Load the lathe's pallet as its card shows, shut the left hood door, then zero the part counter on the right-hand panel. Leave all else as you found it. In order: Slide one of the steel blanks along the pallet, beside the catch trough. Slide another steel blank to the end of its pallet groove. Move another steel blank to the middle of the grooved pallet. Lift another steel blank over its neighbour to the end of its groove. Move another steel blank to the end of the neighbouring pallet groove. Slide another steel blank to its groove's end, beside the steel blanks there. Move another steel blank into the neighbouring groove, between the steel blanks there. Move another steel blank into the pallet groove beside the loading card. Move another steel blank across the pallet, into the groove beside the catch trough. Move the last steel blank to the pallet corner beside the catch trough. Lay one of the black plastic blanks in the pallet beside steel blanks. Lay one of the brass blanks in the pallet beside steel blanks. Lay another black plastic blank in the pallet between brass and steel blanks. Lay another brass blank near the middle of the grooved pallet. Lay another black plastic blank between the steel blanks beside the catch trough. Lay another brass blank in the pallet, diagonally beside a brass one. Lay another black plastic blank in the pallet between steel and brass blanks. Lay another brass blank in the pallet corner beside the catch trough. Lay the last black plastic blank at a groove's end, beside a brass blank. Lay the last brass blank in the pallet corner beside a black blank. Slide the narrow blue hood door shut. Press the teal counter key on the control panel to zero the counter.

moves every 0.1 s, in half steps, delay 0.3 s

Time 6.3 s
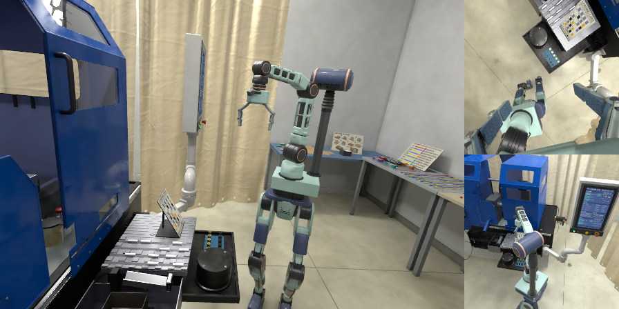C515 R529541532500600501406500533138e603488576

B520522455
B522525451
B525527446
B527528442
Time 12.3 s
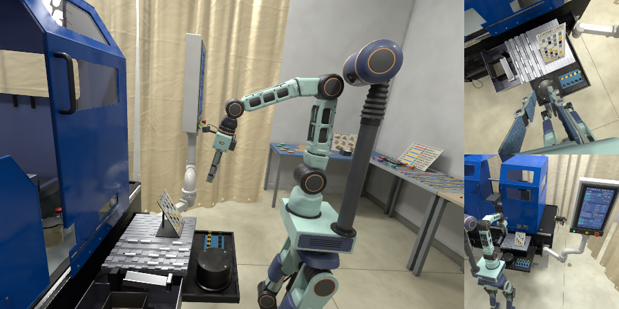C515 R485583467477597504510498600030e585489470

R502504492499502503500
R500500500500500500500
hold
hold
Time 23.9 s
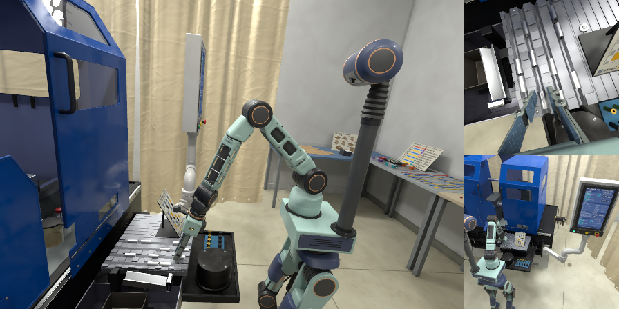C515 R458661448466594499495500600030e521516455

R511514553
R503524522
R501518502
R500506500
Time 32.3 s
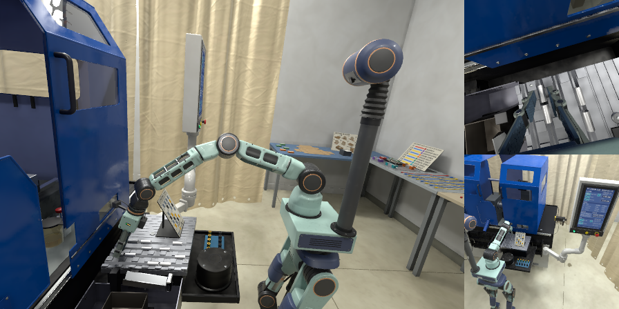C515 R402660445466594499496500600030e498553474

hold
hold
hold
hold
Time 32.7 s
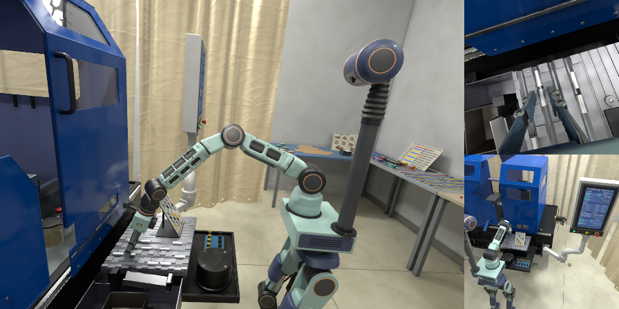C515 R411662446465594499496500600030e501545475

R500504500499498498495
R500506500499498498470
R498506501
hold
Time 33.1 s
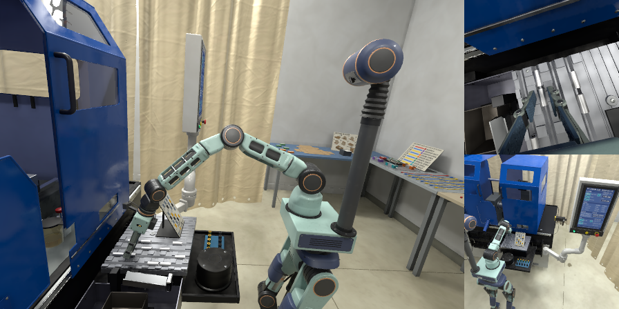C515 R411662446466594499496500600030e501546475

hold
hold
hold
R500500500
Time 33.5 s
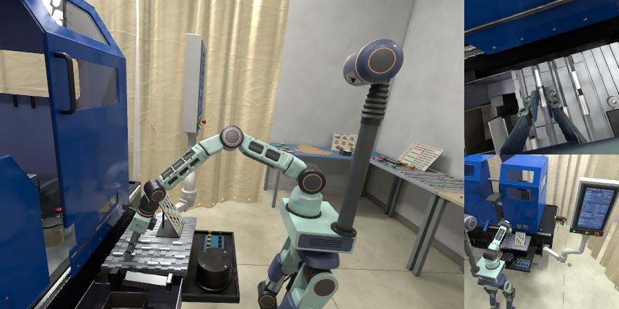C515 R411662446466594498495500600017e501546475

R500490500
R500480500
R498472501
R493472504
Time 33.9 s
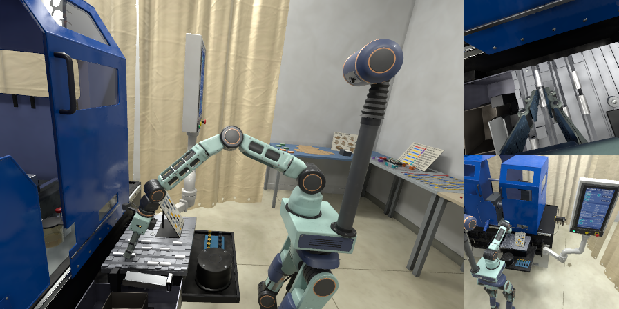C515 R411662446466594498495500600017e501546475

R475478520
R456488535
R447500543
R450512541
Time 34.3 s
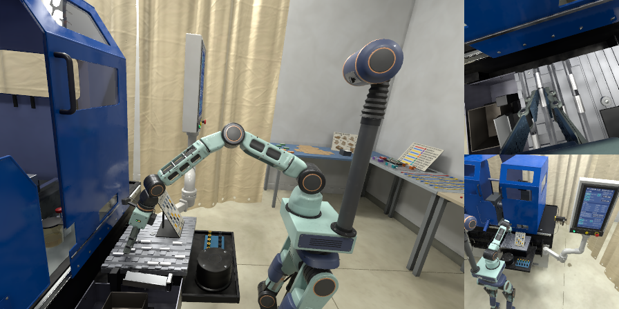C515 R408656448466594498495500600017e502544477

R469526526
R488532511
R496522501
hold
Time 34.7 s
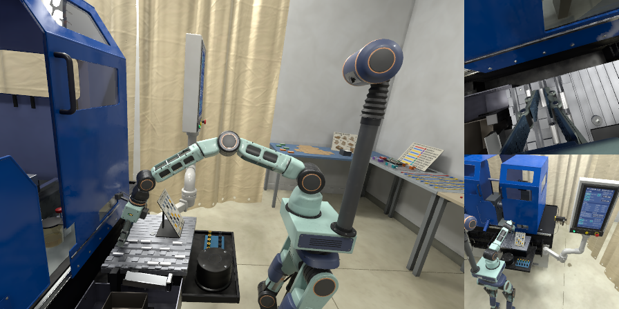C515 R399659456467594498495501600017e498555480

hold
hold
R503502501
R504504502501500502513
hold
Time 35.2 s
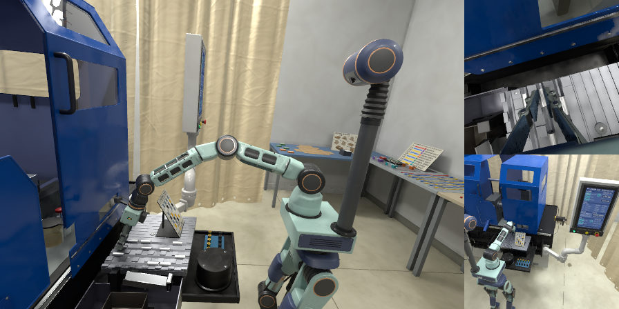C515 R398662456466594498495500600017e498557479

hold
R502502499
R502500499
R501484502
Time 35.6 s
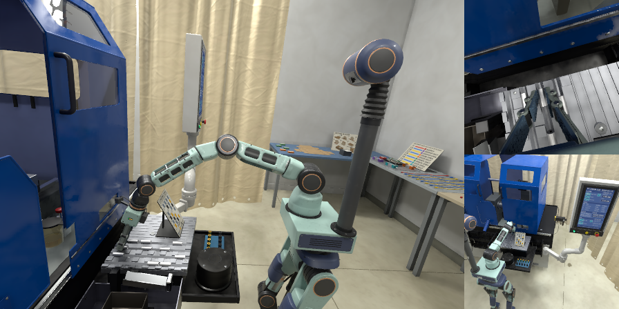C515 R399662456465594499495500600029e498556479

R504470509e507480514
R522478540510500500500e515462519
R538496566517500500500
R528512549512500499500
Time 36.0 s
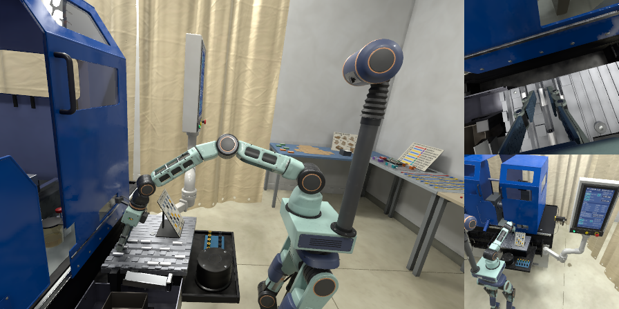C515 R399660456466594499495500600030e499554480

R512522521504500499500
R502520503
hold
hold
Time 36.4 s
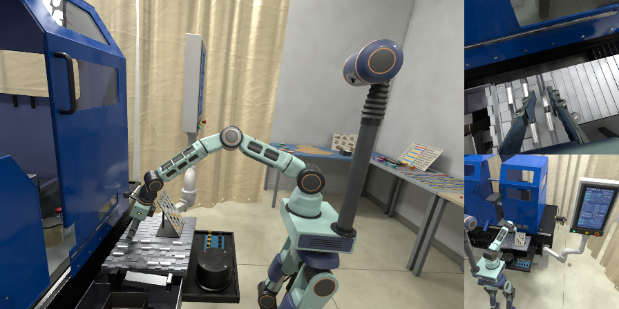C515 R405660466465594506495492600030e501548483

hold
R500504500500500500495
R500506500500502500470
R500506500
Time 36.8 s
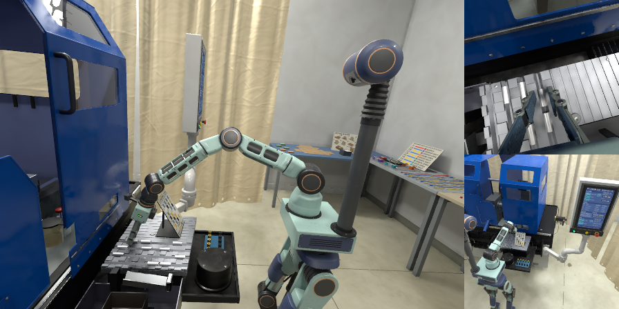C515 R405661466465594506495491599030e501549482

hold
R500500500
hold
hold
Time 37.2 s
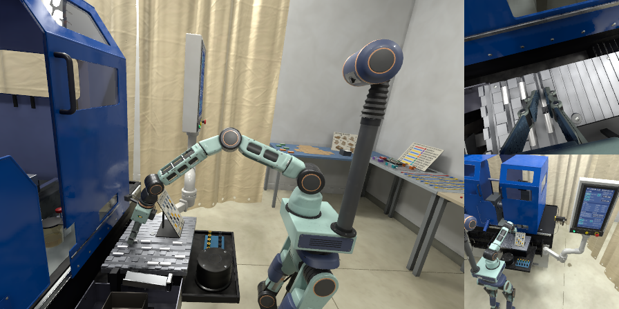C515 R405662466465594507496491600018e500549482

hold
R497492499
R493484500
R474486498
R460496498
